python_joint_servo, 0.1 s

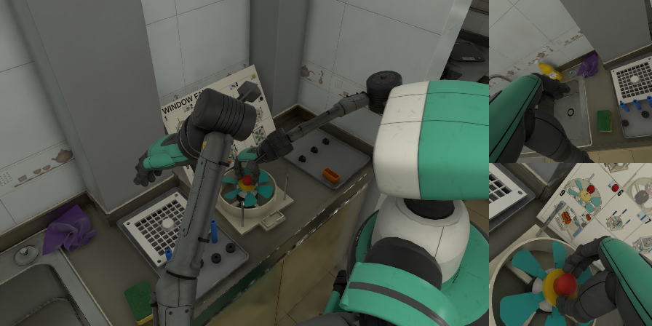R joints 92 61 -102 118 43 -67 83, 505 -218 875, -1 1 -100, 97 -22 -1, 33, tips 14 23 124, 24 71 125, 6 71 125, -10 42 57, -22 41 52. L joints 107 49 -50 114 81 -114 57, 423 172 1247, 0 0 -100, -100 0 0, 96, tips 15 12 123, 21 -106 124, 4 -106 125, -13 -107 122, -28 -104 102. Torso joints 253. Base. Camera 110 507 1719, 36 -64 -69, -87 -49 1
right.servo_j([1.604, 1.070, -1.786, 2.052, 0.749, -1.175, 1.444])
right.gripper.move(0.033)
right.move_thumb(0.014, 0.023, 0.124)
right.move_index(0.024, 0.071, 0.125)
right.move_middle(0.006, 0.071, 0.125)
right.move_ring(-0.010, 0.042, 0.057)
right.move_little(-0.022, 0.041, 0.052)
left.servo_j([1.860, 0.853, -0.877, 1.993, 1.410, -1.984, 1.001])
left.gripper.move(0.096)
left.move_thumb(0.015, 0.012, 0.123)
left.move_index(0.021, -0.106, 0.124)
left.move_middle(0.004, -0.106, 0.125)
left.move_ring(-0.013, -0.107, 0.122)
left.move_little(-0.028, -0.104, 0.102)
torso.move(0.253)
base.move(0.000, 0.000, 0.000)

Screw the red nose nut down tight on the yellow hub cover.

right.servo_j([1.659, 1.175, -1.845, 2.025, 0.920, -0.832, 0.921])
right.gripper.move(0.035)
right.move_thumb(0.015, 0.022, 0.124)
right.move_index(0.024, 0.072, 0.125)
right.move_ring(-0.010, 0.040, 0.062)
right.move_little(-0.022, 0.040, 0.055)
